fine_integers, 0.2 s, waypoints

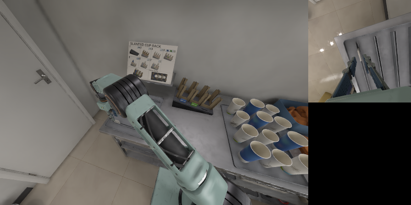R 329 564 956, 0 0 -100, 100 -3 0, 27. Base. Head 17 47. Camera -4 158 1570, 65 20 -73, 29 -96 0
32940,56409,95613,22510,21900,44,2702,0,0,0,2967,8187

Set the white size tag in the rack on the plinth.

32941,56408,94213,22513,21902,47,2700,-22,8,0,2964,8187
